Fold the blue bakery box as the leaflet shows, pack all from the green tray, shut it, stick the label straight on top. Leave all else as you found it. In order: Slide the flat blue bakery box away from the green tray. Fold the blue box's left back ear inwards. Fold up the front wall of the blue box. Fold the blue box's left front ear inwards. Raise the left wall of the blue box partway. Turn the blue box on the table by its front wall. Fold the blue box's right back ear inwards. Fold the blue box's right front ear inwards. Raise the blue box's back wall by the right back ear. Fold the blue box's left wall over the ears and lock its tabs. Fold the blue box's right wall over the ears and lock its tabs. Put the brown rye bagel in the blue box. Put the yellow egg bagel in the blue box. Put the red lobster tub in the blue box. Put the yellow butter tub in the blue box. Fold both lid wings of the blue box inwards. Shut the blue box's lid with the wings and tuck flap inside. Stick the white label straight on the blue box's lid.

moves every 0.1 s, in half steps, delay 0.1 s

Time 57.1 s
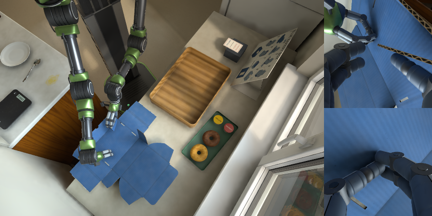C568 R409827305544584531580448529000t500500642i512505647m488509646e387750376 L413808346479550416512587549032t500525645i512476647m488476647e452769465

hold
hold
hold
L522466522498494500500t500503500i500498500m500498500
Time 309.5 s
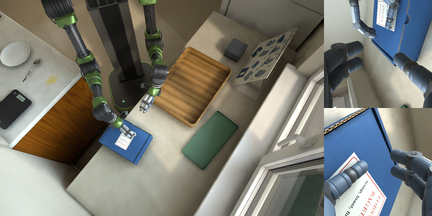C568 R447802329568552449526417450029t500478645i512524646m488524646e381777426 L466784361454540421520591535039t500529646i512472646m488473647e476783475

Rt500493501
hold
Rt500491502
hold
R497504500t500490502i500501500m500501500 Lt500502500i500497500m500497500
R494470501t500489502 L499498502
R484434506497504500500t500485502i500504500m500504500 L500498503t500504500i500496500m500496500
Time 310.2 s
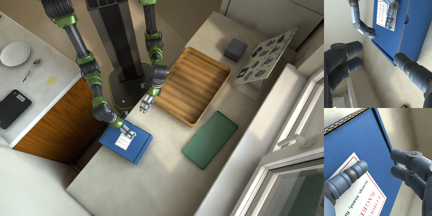C568 R447802329568552449526417450030t500478645i512524646m488524646e382777426 L466784361454541421520591535041t500530646i512471647m488471647e476783475

R453418521492512504500t500485501m500504500 L501496506i500497500m500497500
R419426538488520506500t500496499i500505500m500505500 L503494510t500504500i500497500m500496500
R395442551484526508500i500505500m500505500 L502494511t500504500i500496500m500496500
R386450554484528508500t500500499i500508500m500508500 L503494510i500496500m500496500
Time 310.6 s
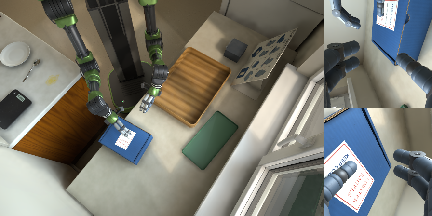C568 R438791332563552442524416452048t500464646i512529646m488529646e380778429 L466783361454541421520591535049t500534646i512468647m488468647e476783475

R382454551483530510500 L503496507t500504500i500496500m500496500
R382456551483530510500t500497500i500505500m500506500 L504496505t500504500i500496500m500496500
R382458551483530510500t500496500i500506500m500506500 Lt500504500i500496500m500496500
R388458550483530510500t500496500 L503496507t500503500
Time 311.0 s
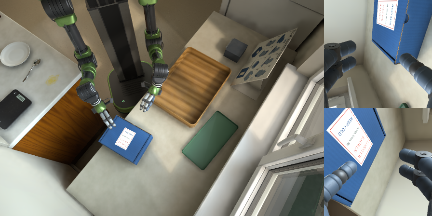C568 R419783340550549428521413456056t500463645i512535646m488536646e373783442 L467783362454541421520591535057t500538646i512464646m488463647e476783476

R420470536
R455482522
Li500499500
R496498502499502502500
